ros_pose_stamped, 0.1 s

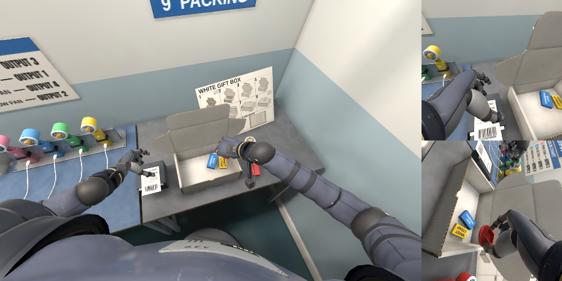R 479 -1 945, 54 -1 -84, 2 100 0, 22, tips 15 23 124, 15 75 126, 6 45 63, -10 42 56, -22 41 51. L 361 290 972, 34 -48 -81, -85 -53 -4, 54, tips 15 0 124, 15 -94 125, 6 -43 74, -10 -40 66, -22 -39 60. Base. Head 9 56. Camera 119 11 1549, 55 9 -83, 16 -99 0
right_pose: {position: {x: 0.4793, y: -0.0006, z: 0.9445}, orientation: {x: 0.009, y: 0.960, z: -0.004, w: 0.280}}
right_gripper: {position: 0.0217}
right_thumb: {thumb_x: 0.0150, thumb_y: 0.0232, thumb_z: 0.1244}
right_index: {index_x: 0.0155, index_y: 0.0748, index_z: 0.1256}
right_middle: {middle_x: 0.0064, middle_y: 0.0451, middle_z: 0.0626}
right_ring: {ring_x: -0.0099, ring_y: 0.0419, ring_z: 0.0562}
right_little: {little_x: -0.0218, little_y: 0.0414, little_z: 0.0510}
left_pose: {position: {x: 0.3609, y: 0.2897, z: 0.9719}, orientation: {x: 0.829, y: -0.466, z: 0.278, w: 0.133}}
left_gripper: {position: 0.0537}
left_thumb: {thumb_x: 0.0145, thumb_y: 0.0003, thumb_z: 0.1245}
left_index: {index_x: 0.0150, index_y: -0.0937, index_z: 0.1254}
left_middle: {middle_x: 0.0063, middle_y: -0.0432, middle_z: 0.0739}
left_ring: {ring_x: -0.0099, ring_y: -0.0404, ring_z: 0.0658}
left_little: {little_x: -0.0216, little_y: -0.0389, little_z: 0.0599}
base: {forward: 0.0000, left: 0.0000, turn_left: 0.000}
head: {pan: 0.158, tilt: 0.978}

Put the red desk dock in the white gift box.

right_pose: {position: {x: 0.4689, y: 0.0595, z: 0.9414}, orientation: {x: -0.037, y: 0.959, z: 0.009, w: 0.280}}
right_gripper: {position: 0.0065}
right_thumb: {thumb_x: 0.0159, thumb_y: 0.0362, thumb_z: 0.1214}
right_index: {index_x: 0.0167, index_y: 0.0627, index_z: 0.1234}
right_middle: {middle_x: 0.0064, middle_y: 0.0444, middle_z: 0.0631}
right_ring: {ring_x: -0.0102, ring_y: 0.0431, ring_z: 0.0558}
right_little: {little_x: -0.0215, little_y: 0.0415, little_z: 0.0508}
left_pose: {position: {x: 0.3972, y: 0.3158, z: 1.0001}, orientation: {x: 0.852, y: -0.412, z: 0.294, w: 0.136}}
left_gripper: {position: 0.0536}
left_thumb: {thumb_x: 0.0146, thumb_y: 0.0001, thumb_z: 0.1245}
left_middle: {middle_x: 0.0063, middle_y: -0.0432, middle_z: 0.0736}
left_ring: {ring_x: -0.0099, ring_y: -0.0404, ring_z: 0.0656}
left_little: {little_x: -0.0206, little_y: -0.0389, little_z: 0.0592}
base: {forward: 0.0001, left: 0.0000, turn_left: 0.000}
head: {pan: 0.155, tilt: 0.977}
